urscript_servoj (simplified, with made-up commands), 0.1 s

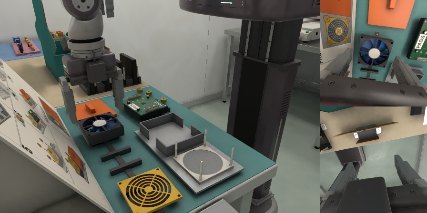R joints 43 12 39 96 0 34 -43, 322 -434 1059, 0 0 -100, 0 -100 0, 94. L joints -7 67 8 66 0 40 98, 565 123 923, -1 0 -100, -100 -1 1, 94. Torso joints 837. Base. Camera 698 618 1173, -46 -77 -45, -85 52 -2
right: servoj([0.7522, 0.2104, 0.6731, 1.6704, 0.0004, 0.5876, -0.7525])
right: rq_move(0)
left: servoj([-0.1274, 1.1641, 0.1341, 1.1444, 0.0040, 0.7042, 1.7082])
left: rq_move(0)
set_torso([0.837])
set_base([0.000, 0.000, 0.0000])

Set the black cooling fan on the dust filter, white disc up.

left: servoj([-0.1245, 1.1849, 0.1382, 1.1329, 0.0051, 0.6901, 1.7042])
set_base([0.000, 0.000, -0.0001])
